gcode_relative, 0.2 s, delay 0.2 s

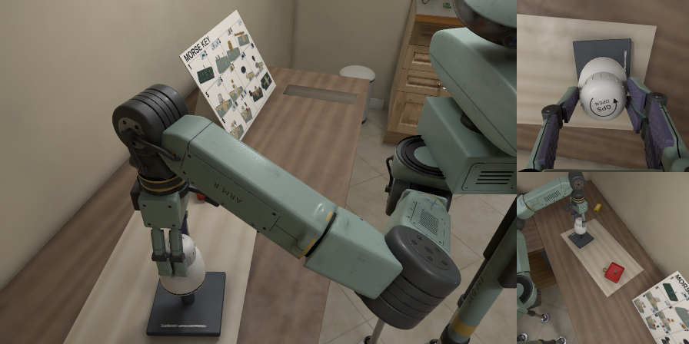R 684 175 172, 0 0 -100, 6 100 0, 61. Base. Camera 553 578 664, 0 -77 -63, -100 0 0

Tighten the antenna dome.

G91 G1 X-0.3 Y-0.2 Z-0.4 A0.1 B0.1 C23.5 S62.8
